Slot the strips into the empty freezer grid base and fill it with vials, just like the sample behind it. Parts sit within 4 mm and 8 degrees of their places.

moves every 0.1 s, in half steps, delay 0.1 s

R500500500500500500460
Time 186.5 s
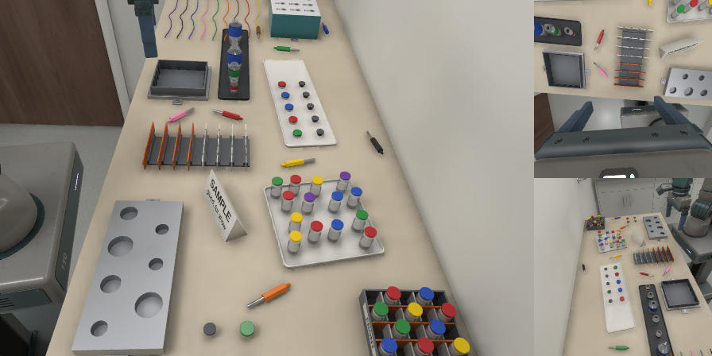C546 R458590415501600499522499402110e395514355

R508510497500494500460
R520528494500484500460
R531546491500464500460
R535556490500442500460
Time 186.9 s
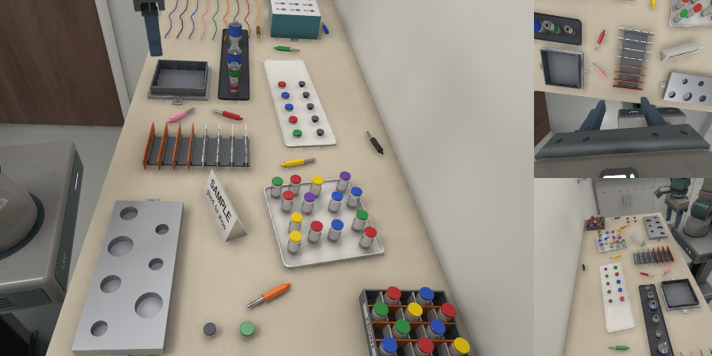C546 R461593414501600499529499404048e396514356

R537558488500428500482
R538558487500424500500
R538558487501424499500
R538558487501424499500
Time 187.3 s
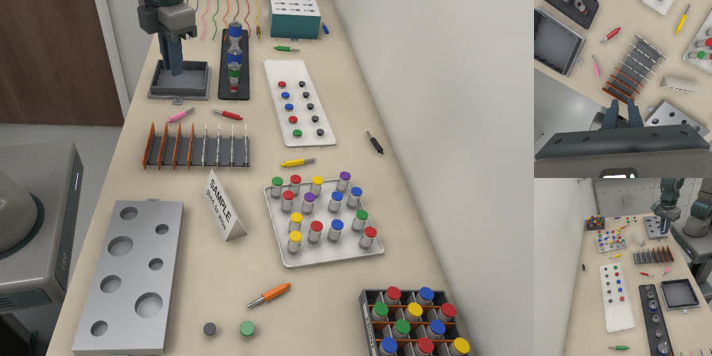C546 R468605412500600499570499429015e402514361

R537558488500424500500
R539558488500424500500
R539560488500426500500
R537562488501430499500
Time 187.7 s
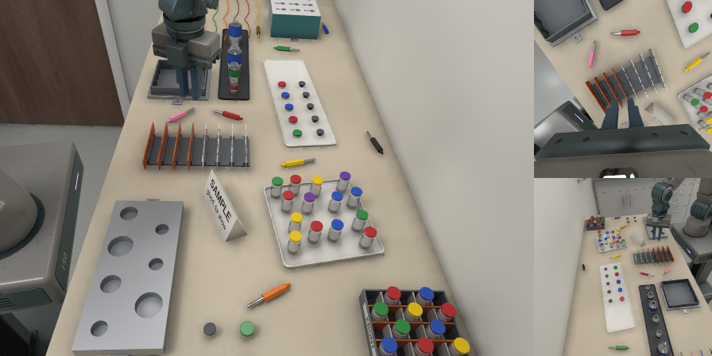C546 R476617410500600500597500474015e410516366

R530558490501448499500
R521548493500472500500
R513532496
hold
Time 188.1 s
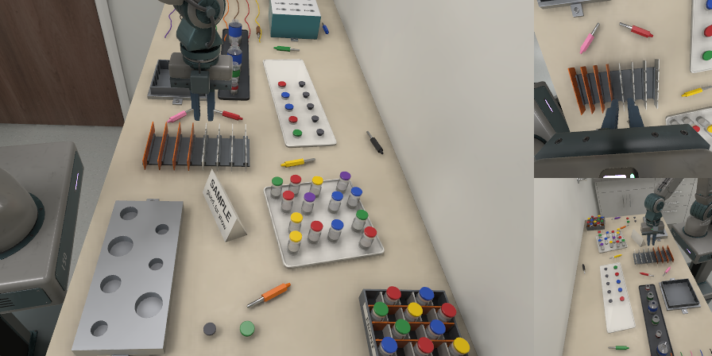C546 R481628408500600500600501504015e418519370

hold
hold
hold
R499514501
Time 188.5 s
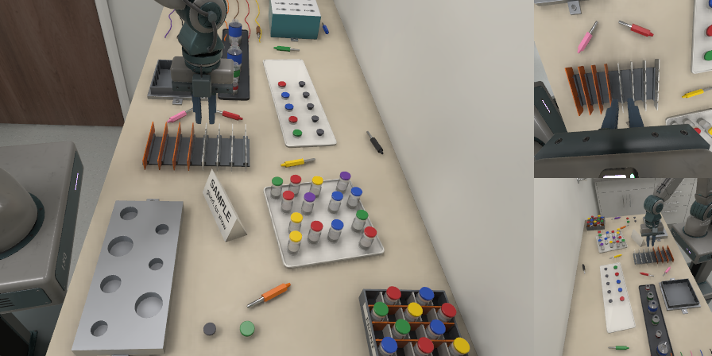C546 R482629408500600500600500504015e420519370

R499530501
R496546501
R496554504
R494550503
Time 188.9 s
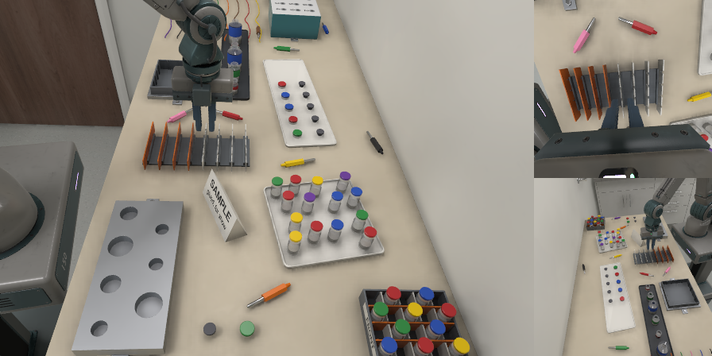C546 R481635408500600500600500504015e422520372

R497542503
R499538501
R500538500
R500528500
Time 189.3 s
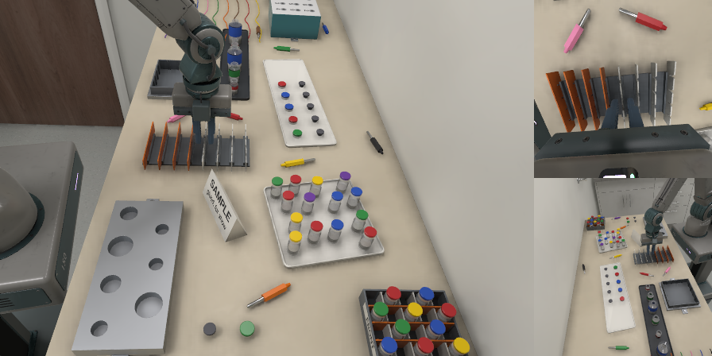C546 R480644409500600500600500504015e427523375

hold
hold
hold
hold
R500500500500500500484
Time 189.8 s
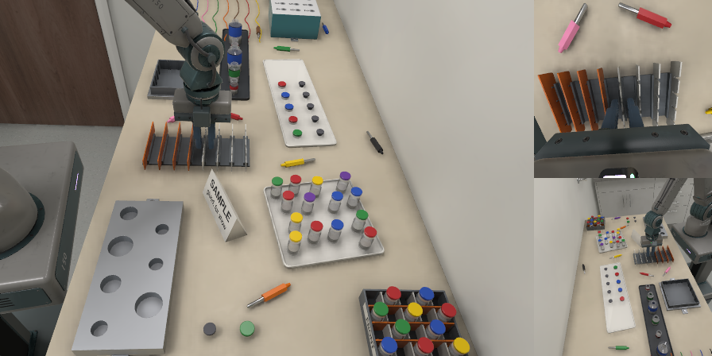C546 R480646409500600500600500504015e429524376

hold
hold
hold
R499486499
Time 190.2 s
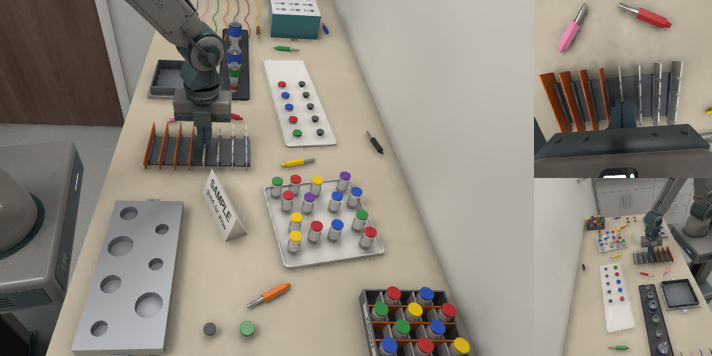C546 R480646409500600500600500504001e429524376

R499464499
R494444509
R489436526
R472446557501500499500
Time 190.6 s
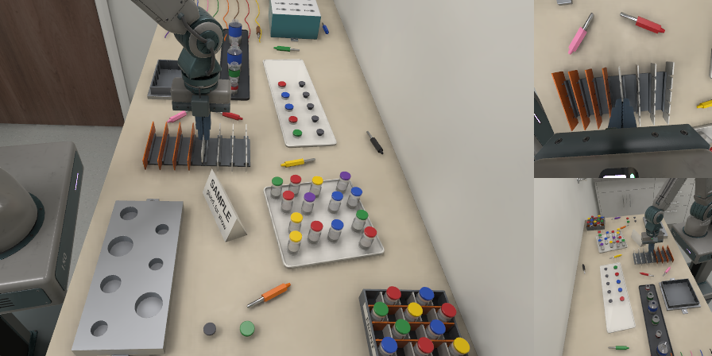C546 R480639410500600500600500504001e425522374

R456466594503500500500
R440486618506500500500
R436496631507500501500
R436498631507500501500
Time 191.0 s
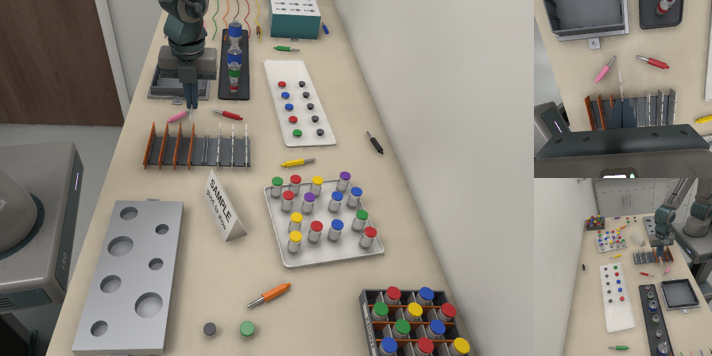C546 R471633429500600502600500504001e420521377

R436498631507500501500e494518558
R436498631507500501500
R436498628506502500500
R442500619506502500500
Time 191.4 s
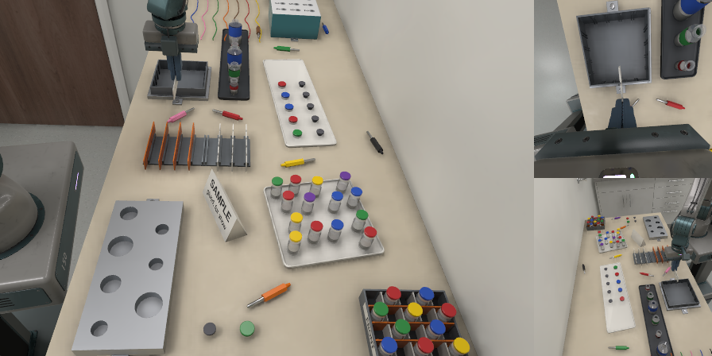C546 R458632455500600507600500504001e419524387

R449504604506500500500
R461510580
R474518553
R486520528
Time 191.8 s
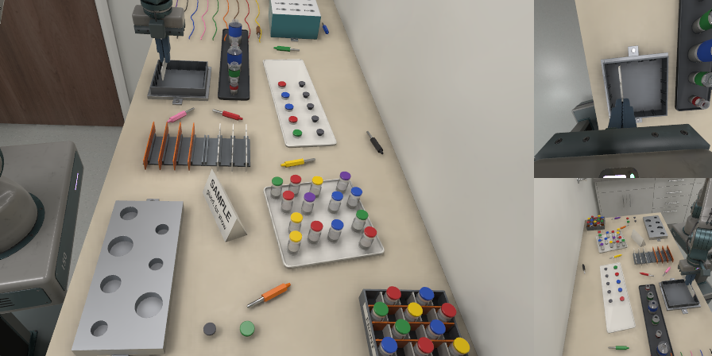C546 R448633475500600509600500504001e418529399

R494512511
hold
hold
hold
R500502494
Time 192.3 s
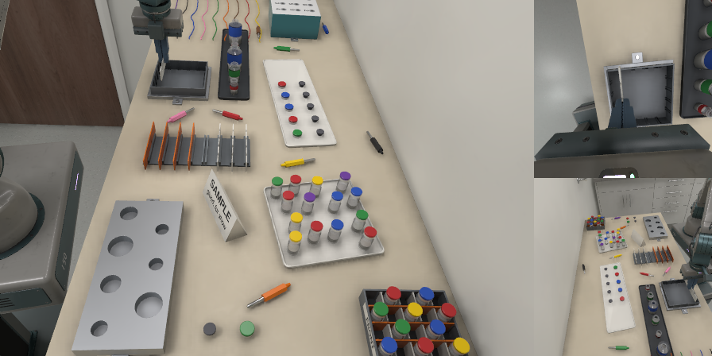C546 R447636477500600509600500503001e419531402

R501506490500498500500
R501510490
R501512493
R500514492
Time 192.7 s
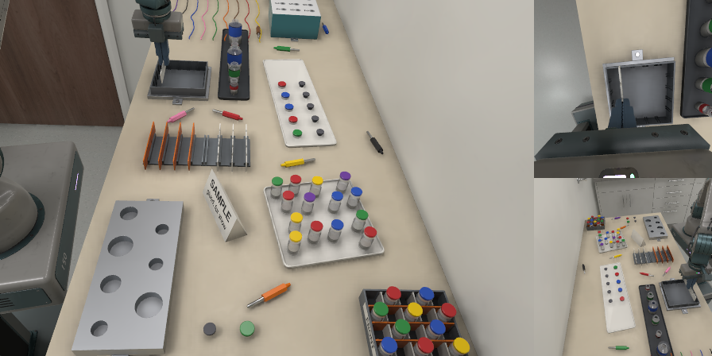C546 R447637476500600510600500504001e419531401

R500514489
R500514492497500500500
R500512497
R501514499492500500500
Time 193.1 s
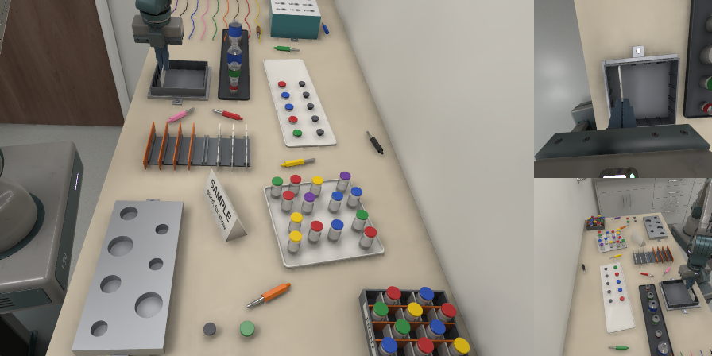C546 R447640474500600509600500504001e419531401

R501512499487500499500
R501518501487500499500
R500524503489500500500
R500522503
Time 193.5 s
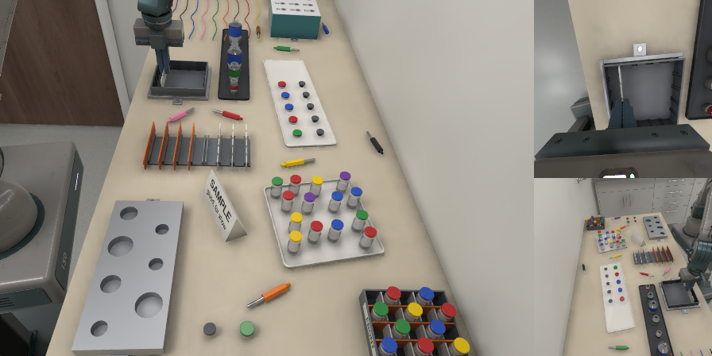C546 R447643475500600502600500504001e419534405

R499518501
R500512500
R500510500
hold
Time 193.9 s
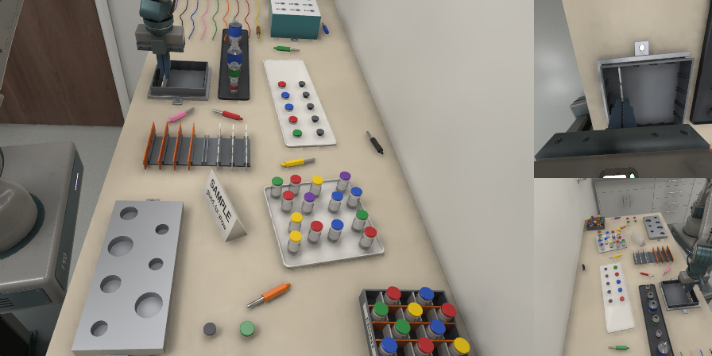C546 R447646475500600500600500505001e420536408

hold
R500502500
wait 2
R500502500500500500515
hold
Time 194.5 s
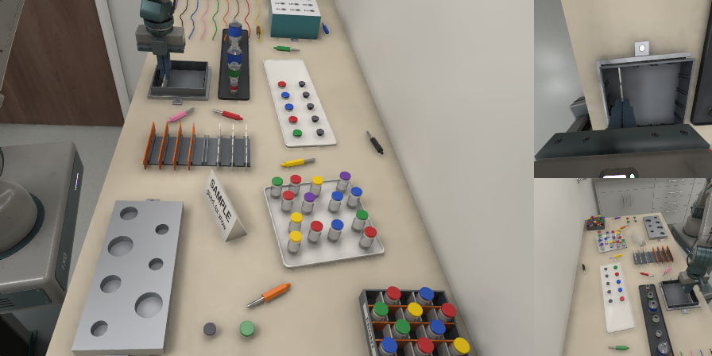C546 R447647475500600500600500505001e421537409

hold
hold
R500488497
R500466497
R511450483
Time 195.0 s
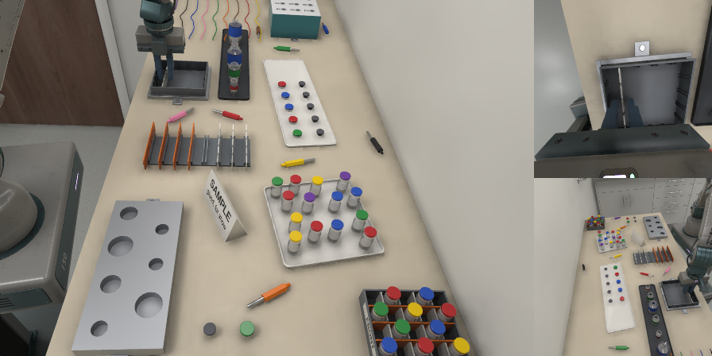C546 R447647475500600500600500505016e420537408

R528450457
R547466423
R563482399
R571494385
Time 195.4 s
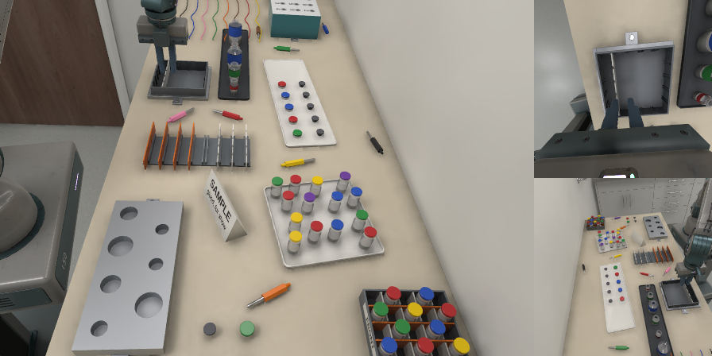C546 R452638467500600500600500505016e420531400

R574498379
R574498379
R572498380
R572500383e509486453
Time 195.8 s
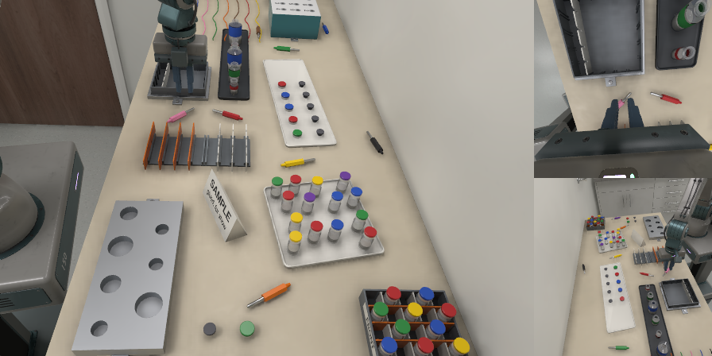C546 R467637444500600500600500505016e423526387

R572500383e509490459
R567502392
R558504406
R546512427
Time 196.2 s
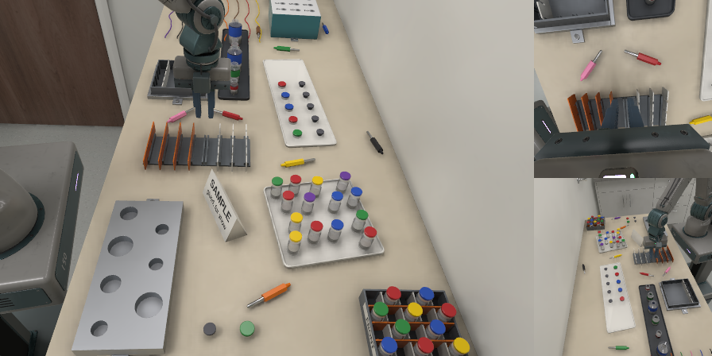C546 R481637421500600500600500505016e426523378

R531518452
R517518474501500499500
R507510490
hold
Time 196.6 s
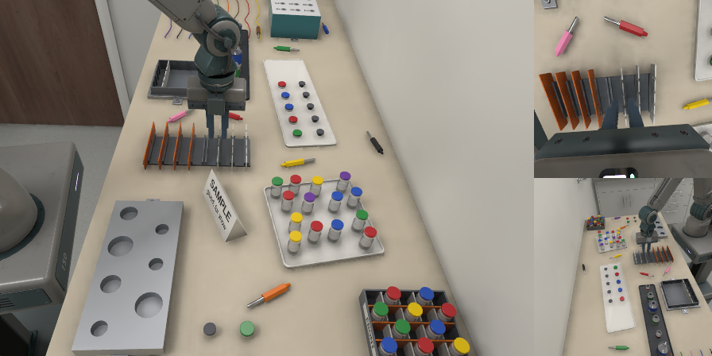C546 R488640409500600500600500505016e429524375

hold
R500508500
R500516500500502500500
R500530500
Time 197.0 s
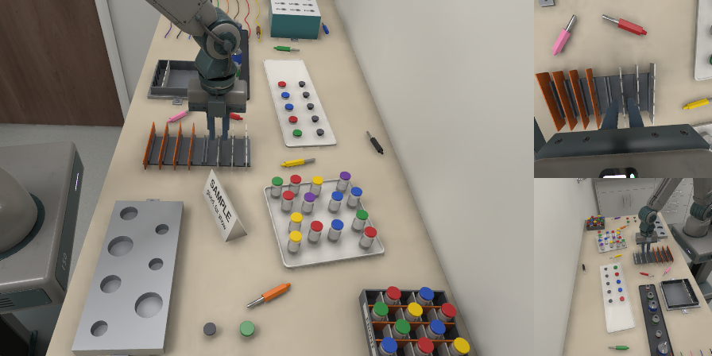C546 R488641409500600501600500505016e430524375

R501534501
R500526500
hold
hold
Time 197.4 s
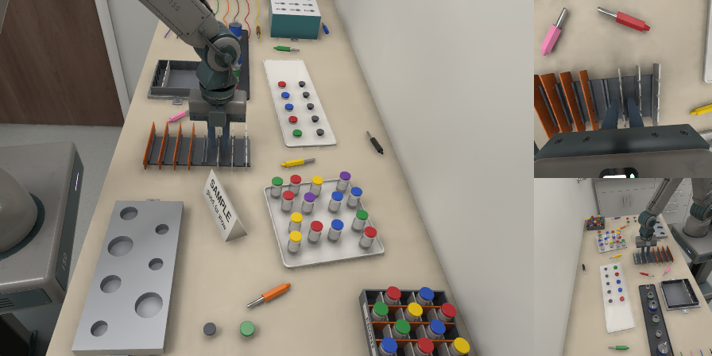C546 R488646409500600501600500504016e433526377

R500500500
hold
R500500500499500499484
hold
hold
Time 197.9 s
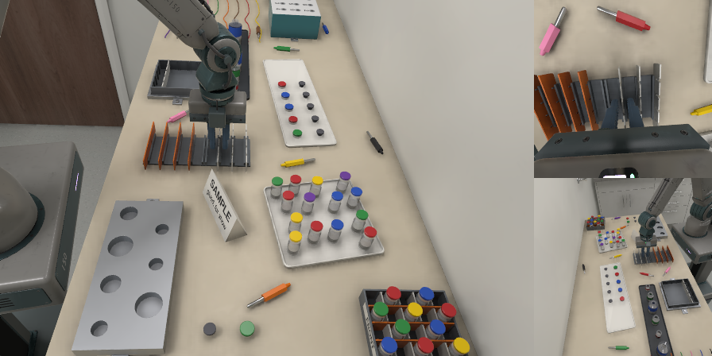C546 R488647409500600500600500504011e433526377

hold
R500486500
R500464500
R494444509
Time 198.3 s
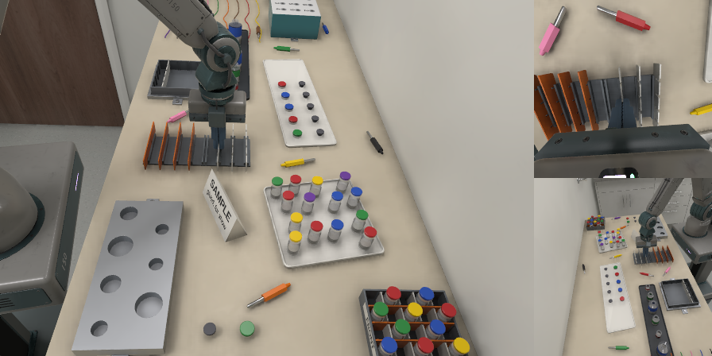C546 R488646409501600500600499504001e432526377

R488436524501500501500
R471448555
R453470591504500501500
R440488618504500501500
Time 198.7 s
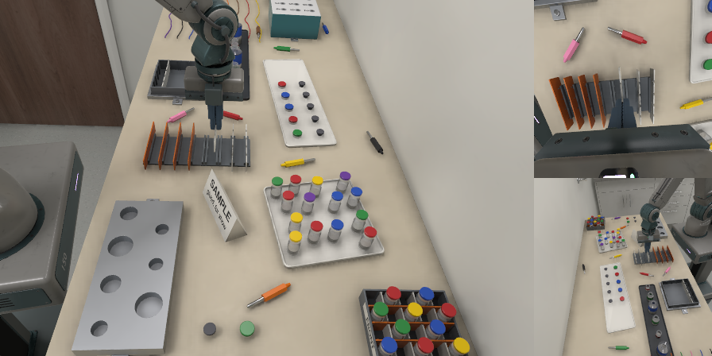C546 R485635414500600501600500504001e426523375

R436496628506498500500
R435500629507498501500
R433500628507500501500
R433500628507500501500
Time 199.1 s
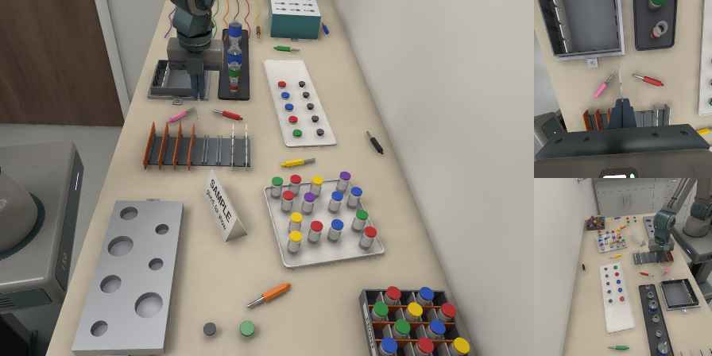C546 R473633439500600504600500505001e424524383

R435500629508500500500e486520560
R440502618
R447506602506500500500
R460512578
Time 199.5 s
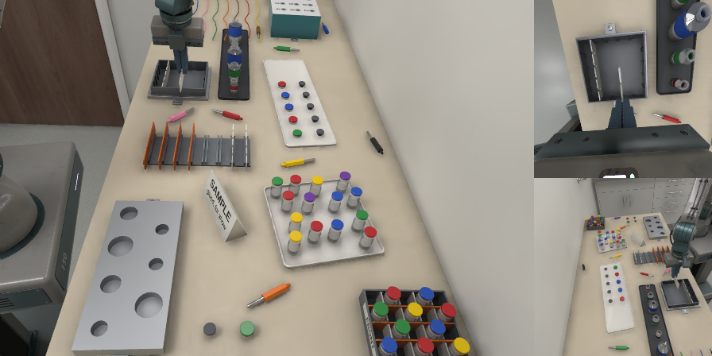C546 R460633464500600509600500504001e422528395

R472520551
R486518528
R496512510
hold
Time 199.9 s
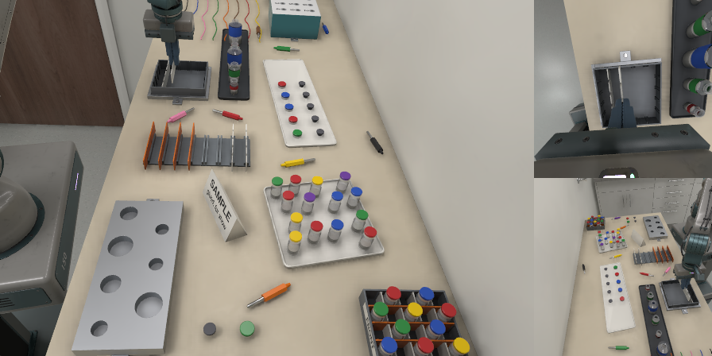C546 R454637476500600510600500504001e421532402

hold
hold
R501504499
R503508494
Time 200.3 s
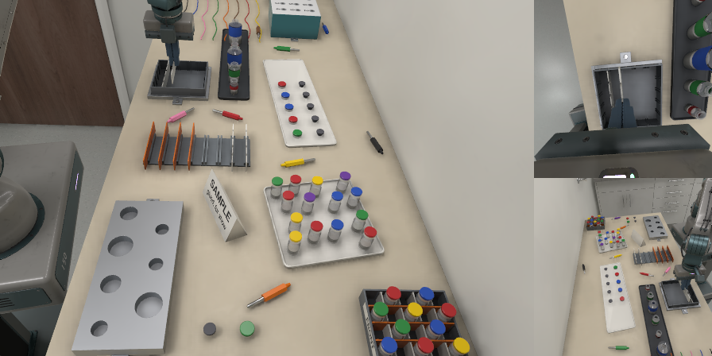C546 R454637477500599510600500504001e422533402

R501512490
R501514487
R501512490497500500500
R501512496494500500500
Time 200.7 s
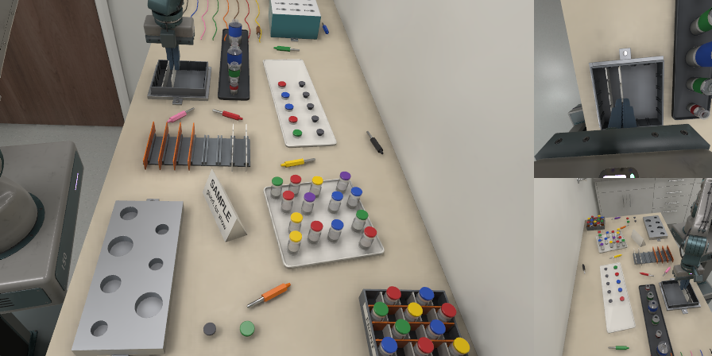C546 R454639475500599511600500504001e422533402

R501512499492500500500
R501514499489500500500
R500520500487500499500
R500526503489500500500
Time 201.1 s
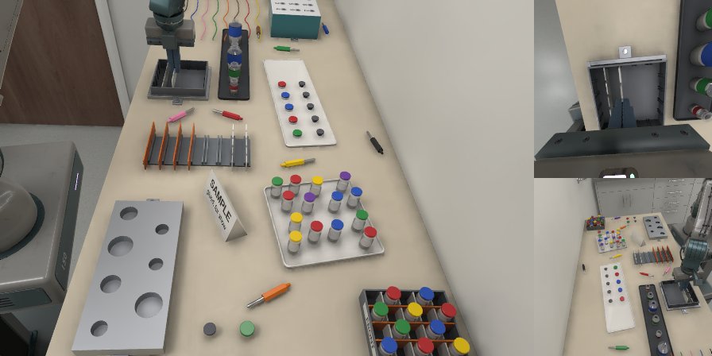C546 R454642475500600505600500504001e422535405

R501526501
R501518501
R500512500
R500510500
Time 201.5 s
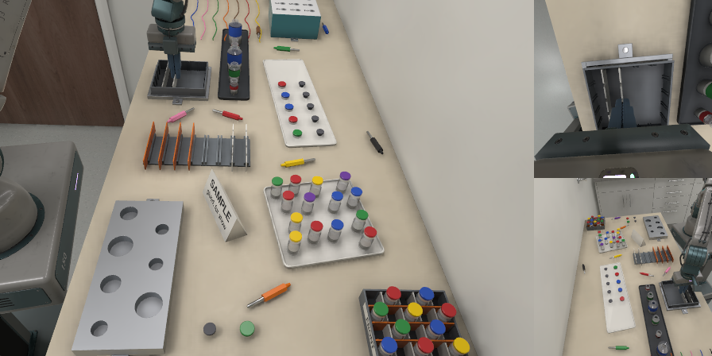C546 R454646475500600501600500505001e423538409

hold
hold
R501502499500500500515
hold
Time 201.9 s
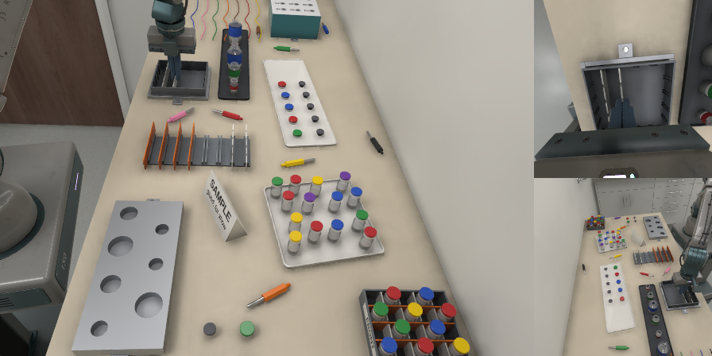C546 R454647476500600501600500504001e423538409

hold
hold
R499496501
R500478500
R503458494
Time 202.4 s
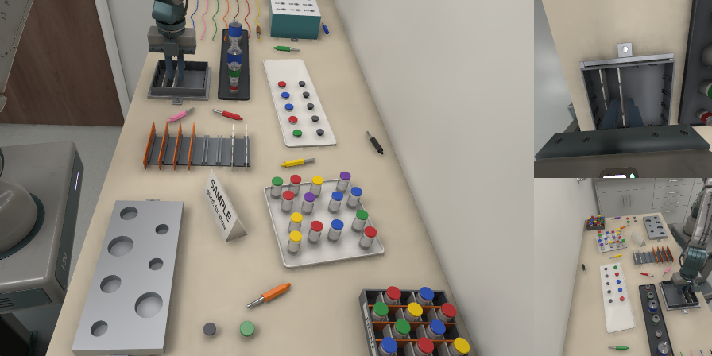C546 R454647475500600500600500504016e424538409

R519448469
R538456439
R558472409
R568488390
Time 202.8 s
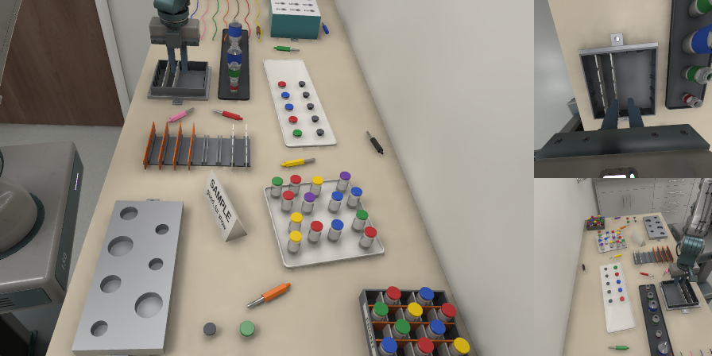C546 R459638468500600501600500504016e423533403

R574498382
R575500380
R577500382499500499500
R577498382
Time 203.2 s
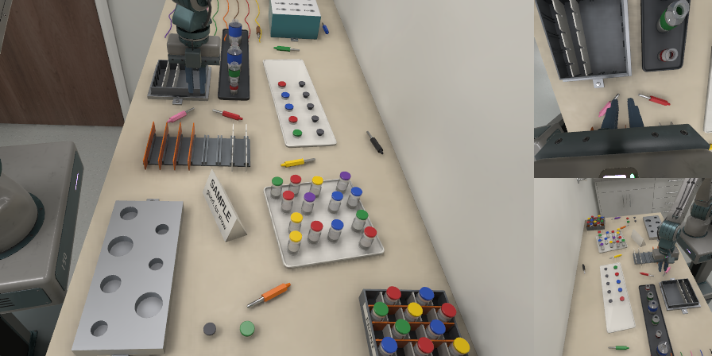C546 R474637444500600501600500504016e427528390

R574498382
R572500386e515492462
R563504399
R554506416
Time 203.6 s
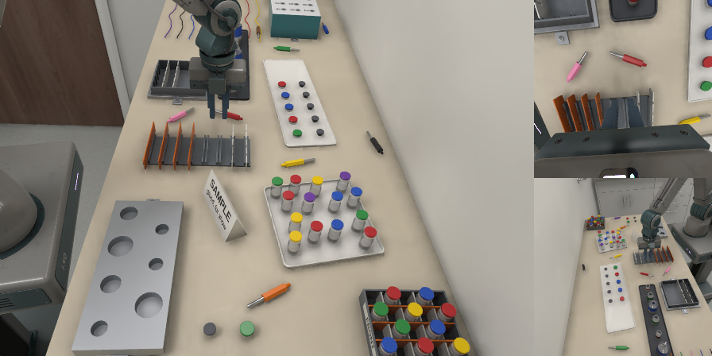C546 R489637421500600500600500504016e430526380

R539514440
R524520462
R510516484
hold
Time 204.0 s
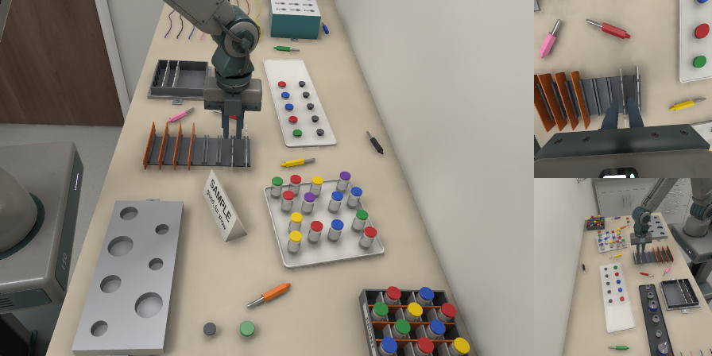C546 R495640410500600500600500505016e434526377

hold
R500500500
hold
R500504500
R499510499500502500500
R499522499
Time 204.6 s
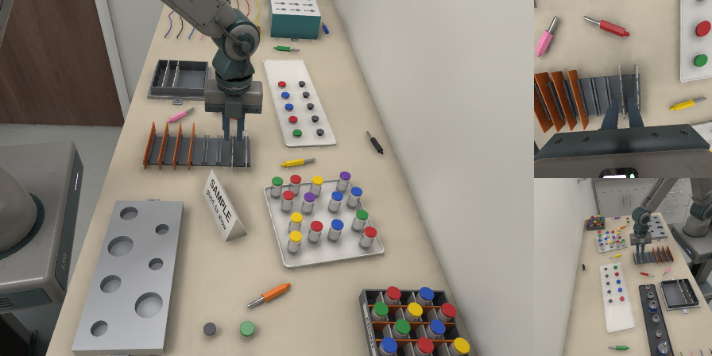C546 R496641410500600500600500504016e435527377

R501532499
R500532500
R500518500
hold
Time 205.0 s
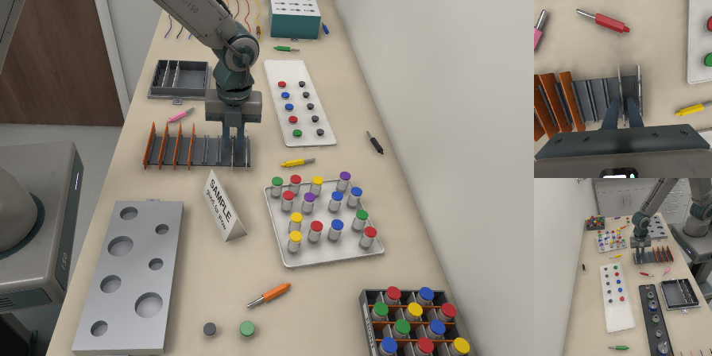C546 R496647409500600500600500504016e437529378

hold
hold
R500500500500500500484
hold
hold
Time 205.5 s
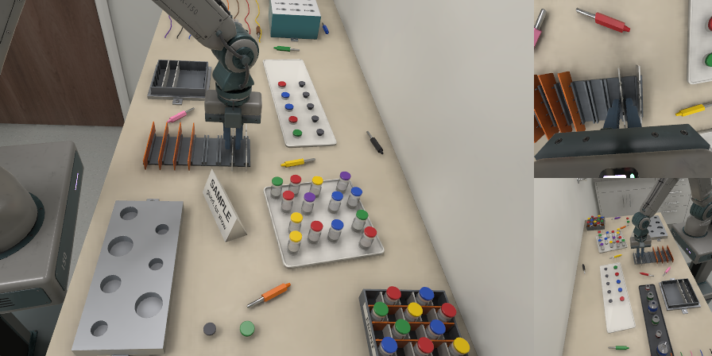C546 R496647409500600500600500504001e438529378

hold
R500496500
R500476500
R500452503
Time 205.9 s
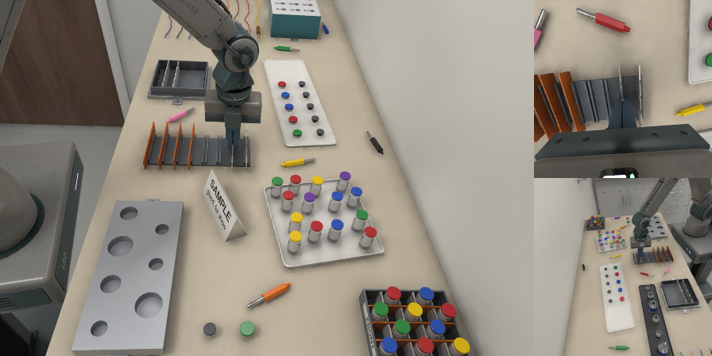C546 R495646409500600500600500504001e438529378

R492438517
R481440537
R461458574503500500500
R445478605506500500500
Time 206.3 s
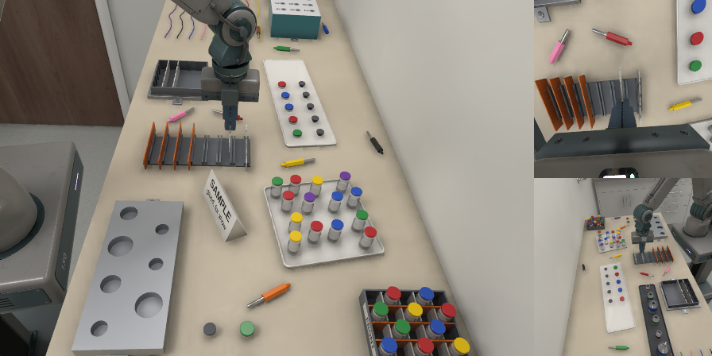C546 R493635414500600500600500504001e432525377

R433494625506498500500
R432500629506498500500
R433500628507500501500
R433500628507500501500
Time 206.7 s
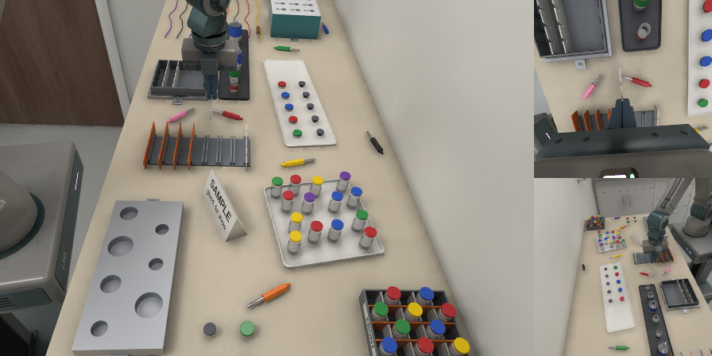C546 R480633439500600504600499504001e428526383

R435500627507500501500
R435500624506500500500
R442504611506500500500e485524555
R451508592e486524551
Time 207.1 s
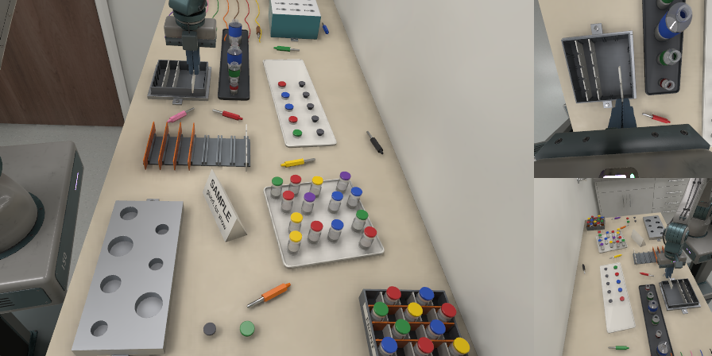C546 R467633464500600508600500504001e426529394

R465516564e493522541
R479520538e500518528
R492516517e502510516
hold
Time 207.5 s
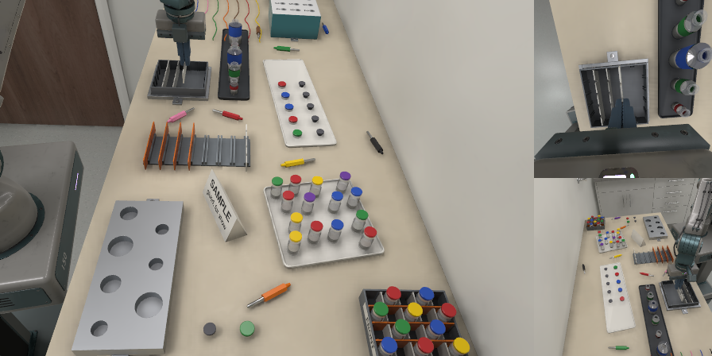C546 R461637476500600509600500504001e425534403

R500500500
R499500499501500501500
R500500500
hold
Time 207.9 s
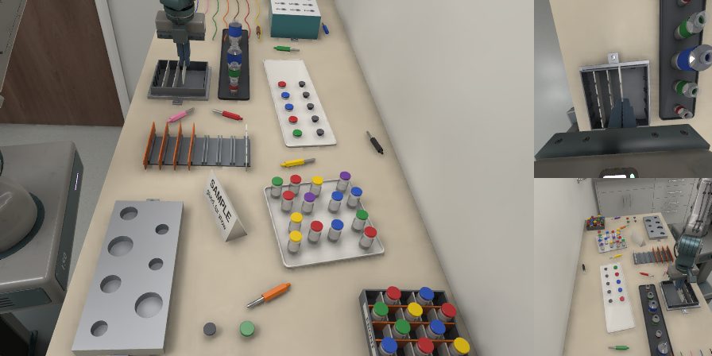C546 R461637477499600510600500504001e425534403

R501502499
R500508497
R500512494
R500514489
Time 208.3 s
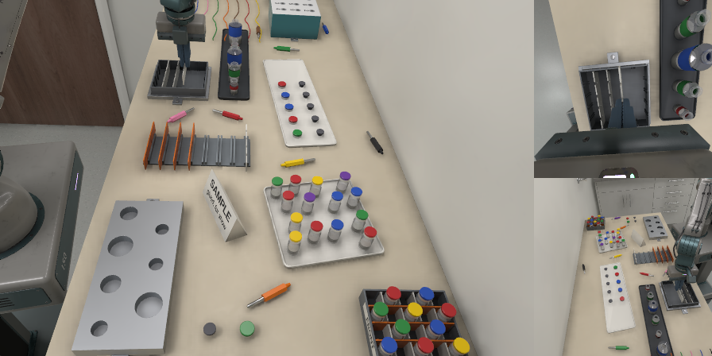C546 R461638476499600510600500504001e425535403

R500514489499500499500
R500512492496500499500
R500512497493500499500
R501514499489500500500
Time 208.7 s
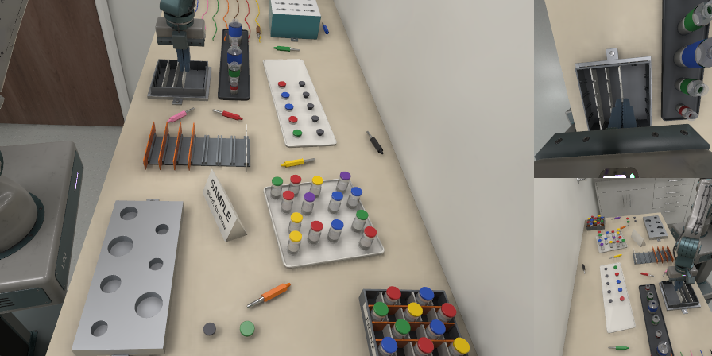C546 R461640475500600508600500504001e425535404

R500516500489500500500
R500522503489500500500
R500524503492500500500
R501522501
